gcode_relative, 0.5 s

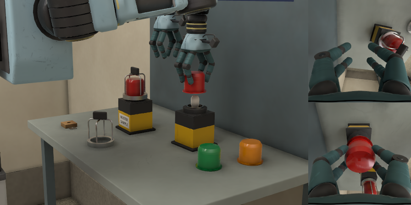R 532 -23 211, -1 0 -100, -100 -9 1, 45, tips 19 -29 130, 19 32 131, -19 31 131, -19 -30 131. L 585 217 255, 0 0 -100, -98 -18 0, 33, tips 19 24 131, 19 -25 131, -19 -24 131, -19 24 131. Base. Camera -269 -1104 453, 51 83 -23, 85 -52 0

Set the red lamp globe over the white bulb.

T1 G91 G1 X0.4 Y-1.3 Z-0.5 A0.0 B0.0 C0.0 S30.0
T2 G91 G1 X-0.3 Y-1.5 Z0.2 A0.0 B0.0 C0.0 S32.8
